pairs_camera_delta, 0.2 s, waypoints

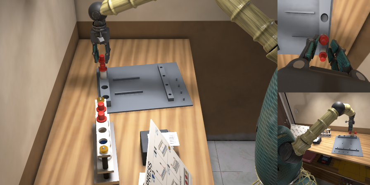R -174 -166 1818, 2 81 58, -99 -6 11, 38. Base. Camera 1088, -2 -81 -59

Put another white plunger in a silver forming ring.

position x=+1 y=+22 z=+16 grip=-1 | base forward=+0 left=+0 turn_left=+0.0
